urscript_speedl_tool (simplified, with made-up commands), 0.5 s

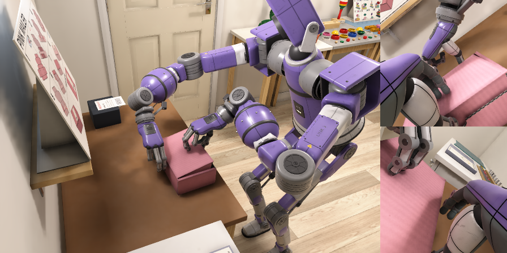R -94 689 737, 7 98 -20, 35 -21 -91, 65, tips 16 7 124, 24 86 125, 6 86 126, -10 40 66. L 32 646 774, -24 97 -8, 91 25 33, 40, tips 15 -18 124, 24 -72 125, 6 -73 125, -10 -41 66. Base. Camera 1538, 1 59 81, 100 -2 0

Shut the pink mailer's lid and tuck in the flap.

right: speedl(in_tool([0.000, 0.000, 0.000, 0.00, 0.00, 0.00]), a=5)
right: rq_move(84)
right: set_thumb([0.000, 0.000, 0.000])
right: set_index([0.000, 0.000, 0.000])
right: set_middle([0.000, 0.000, 0.000])
right: set_ring([0.000, 0.000, 0.000])
left: speedl(in_tool([0.001, 0.007, 0.018, -0.54, 0.00, 0.00]), a=5)
left: rq_move(186)
left: set_thumb([0.000, -0.002, 0.000])
left: set_index([0.000, 0.000, 0.000])
left: set_middle([0.002, -0.004, 0.002])
left: set_ring([0.000, 0.000, 0.000])
set_base([0.000, 0.000, 0.000])
